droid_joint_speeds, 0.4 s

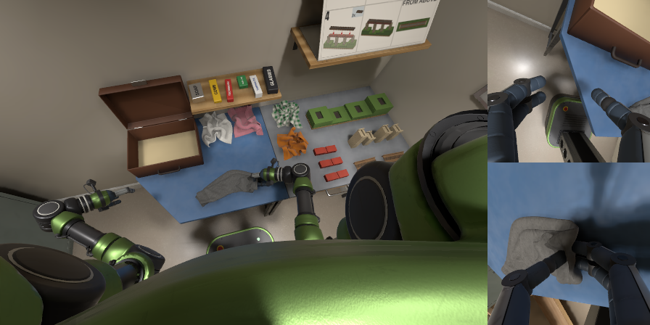R joints 20 -16 87 72 -80 74, 384 -148 25, 20 46 -86, -36 -79 -50, 5, tips 0 -10 142, 12 12 144, -12 13 144. L joints 51 4 89 58 -114 59, 421 419 122, 34 -24 -91, 17 -94 31, 60, tips 0 39 145, 12 -38 147, -12 -38 146. Torso joints 756. Base. Camera 90 -13 939, 40 -10 -91, -24 -97 0

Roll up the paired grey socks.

[-0.06, -0.01, 0.06, -0.06, 0.04, 0.06, 1.00, 0.000, 0.008, -0.001, 0.000, -0.009, 0.000, 0.000, -0.011, -0.001, 0.00, 0.00, 0.00, 0.00, 0.00, 0.00, 0.52, 0.000, 0.000, 0.000, 0.000, 0.000, 0.000, 0.000, 0.000, 0.000, 0.000, 0.000, 0.000, 0.000]
